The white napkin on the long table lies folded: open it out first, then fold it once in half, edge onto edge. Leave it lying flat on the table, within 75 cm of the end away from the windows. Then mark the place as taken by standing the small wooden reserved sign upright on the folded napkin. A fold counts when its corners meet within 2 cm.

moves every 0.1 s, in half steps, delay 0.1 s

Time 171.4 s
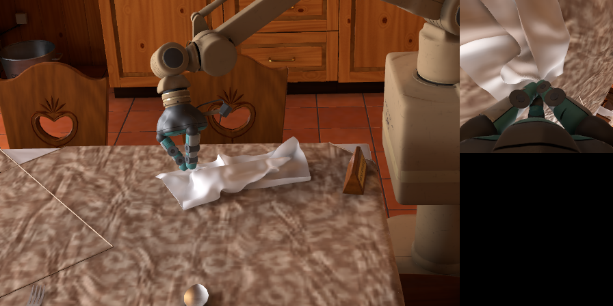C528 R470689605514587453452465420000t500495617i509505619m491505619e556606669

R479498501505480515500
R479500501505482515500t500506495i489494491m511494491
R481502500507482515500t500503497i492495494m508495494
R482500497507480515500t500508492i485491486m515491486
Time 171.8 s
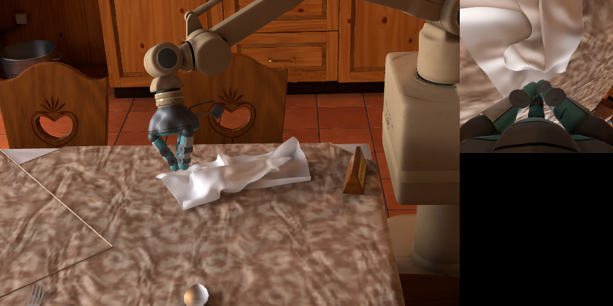C528 R466689605511590458468463413000t500494617i509505620m491505620e555609668

R482500497504482513500t500505496i490494492m509495492
R489500499503488509500t500500499i497499498m502499498
R496498499501496504500t500499499
hold
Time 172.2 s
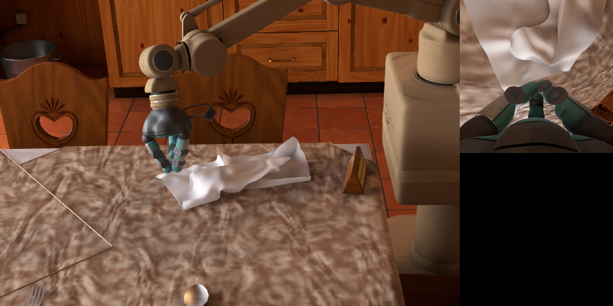C528 R462690605507593463483465408000t500493617i510506620m490506620e554612667

R500500500t500496502i505503503m495503503
Ri504502502m496502502
Rm497502502
Rt500499500
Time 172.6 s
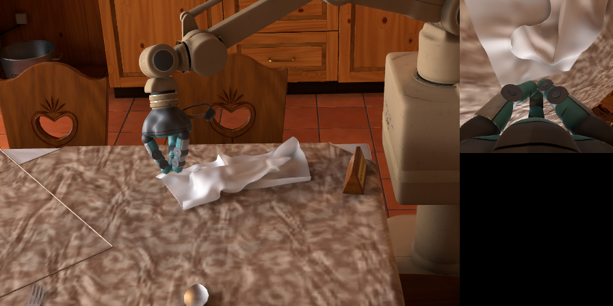C528 R462690605507593463483465408006t500489618i513507622m487507621e554612667

Rt500501500m501500500
Ri499500500
Rt500502499i496498498m505497497
Rt500510492i483490487m517490487
Rt500517485i474485474m526485474
